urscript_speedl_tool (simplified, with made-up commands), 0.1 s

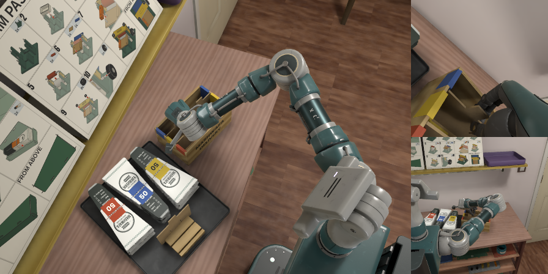R -130 1211 681, 18 94 30, -74 -7 67, 0, tips 15 38 124, 24 53 125, 6 54 125, -10 43 56, -22 41 51. Base. Camera 1317, -3 89 45, 100 4 0

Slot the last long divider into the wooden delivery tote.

speedl(in_tool([0.000, 0.000, 0.000, 0.00, 0.00, 0.00]), a=5)
rq_move(247)
set_thumb([-0.001, -0.019, 0.001])
set_index([-0.006, 0.018, 0.001])
set_middle([0.001, 0.018, 0.000])
set_ring([0.000, 0.000, 0.000])
set_little([0.000, 0.000, 0.000])
set_base([0.000, 0.000, 0.00])
